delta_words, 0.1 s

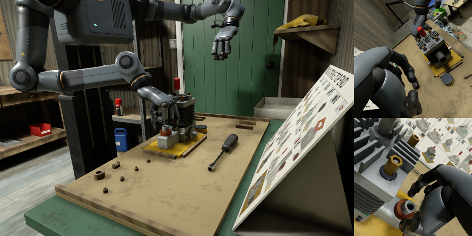R -50 205 653, 1 100 0, 87 -1 -49, 26, tips 17 17 124, 26 76 125, 6 44 74, -13 40 66. L 176 16 890, 0 100 0, 50 0 87, 4, tips 17 -32 108, 25 -61 109, 6 -44 75, -13 -40 67. Base. Camera 301, -1 26 96, 100 5 0

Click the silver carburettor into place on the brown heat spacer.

R up 7 tipaway 0 close 1t500500500i500500500m500500500r500500500 L right 0 close 1t500500500i500500500m500500500r500500499 B500500500
